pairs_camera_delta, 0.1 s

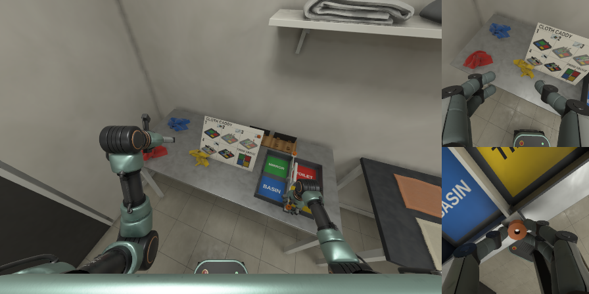R 369 326 804, 0 66 75, 55 63 -55, 20, tips 0 -18 145, 12 20 147, -12 19 146. L -238 -28 595, 0 -4 100, 100 0 0, 59, tips 0 39 146, 12 -38 147, -12 -38 147. Base. Head 0 49. Camera 1700, 0 -66 -75

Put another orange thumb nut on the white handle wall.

R: position x=+0 y=-1 z=+1 rotation rx=-0.1 ry=+10.5 rz=+12.0 grip=-15 thumb thumb_x=+0 thumb_y=+6 thumb_z=-2 index index_x=+0 index_y=-5 index_z=-2 middle middle_x=+0 middle_y=-4 middle_z=-1 | L: position x=+0 y=+0 z=+0 rotation rx=-0.1 ry=+0.0 rz=+0.0 grip=+1 thumb thumb_x=+0 thumb_y=+0 thumb_z=+0 index index_x=+0 index_y=+0 index_z=+0 middle middle_x=+0 middle_y=+0 middle_z=+0 | base forward=+0 left=+0 turn_left=+0.0
